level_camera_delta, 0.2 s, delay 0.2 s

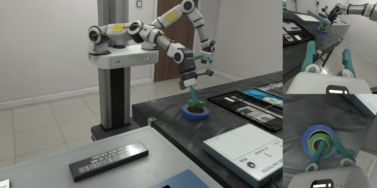R 230 357 787, 26 85 -45, -30 -37 -88, 14. L 367 282 1215, -41 7 -91, -91 -9 40, 72. Camera 427, 1 39 92, 100 -2 0

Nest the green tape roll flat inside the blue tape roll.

R502504499500500499496 L500500500500500500500
